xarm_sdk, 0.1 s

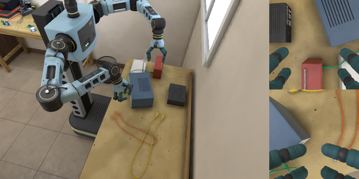R 429 -241 145, 34 1 -94, -31 -94 -12, 18, tips 19 -17 109, 19 17 109, -19 17 109, -19 -17 109. L 541 68 210, 12 -33 -94, -99 -3 -12, 77, tips 18 47 131, 19 -46 132, -19 -46 132, -19 47 131. Base. Camera 623 -822 946, -16 62 -77, 96 27 2
right.set_servo_cartesian([428.5, -241.3, 145.3, -172.6, -18.6, -20.8])
right.set_gripper_position(135)
right.move_thumb(18.6, -17.1, 109.0)
right.move_index(18.6, 16.8, 109.1)
right.move_middle(-18.6, 16.8, 109.1)
right.move_ring(-18.6, -16.6, 108.9)
left.set_servo_cartesian([541.2, 68.2, 209.8, -172.9, -19.1, -90.8])
left.set_gripper_position(585)
left.move_thumb(18.3, 46.8, 130.9)
left.move_index(18.6, -46.4, 131.6)
left.move_middle(-18.6, -46.1, 131.6)
left.move_ring(-18.6, 47.1, 130.9)
base.move(0.0, 0.0, 0.0)

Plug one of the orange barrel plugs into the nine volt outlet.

right.set_servo_cartesian([429.5, -240.5, 145.2, -172.6, -18.5, -20.7])
right.set_gripper_position(134)
right.move_thumb(18.6, -17.2, 108.5)
right.move_index(18.6, 16.8, 108.7)
right.move_middle(-18.6, 16.7, 108.5)
right.move_ring(-18.6, -16.9, 108.6)
left.set_servo_cartesian([541.7, 69.7, 208.9, -172.9, -18.9, -90.8])
left.move_index(18.6, -46.5, 131.6)
left.move_middle(-18.6, -46.5, 131.5)
left.move_ring(-18.6, 46.3, 130.8)
base.move(-18.4, -32.2, -0.5)
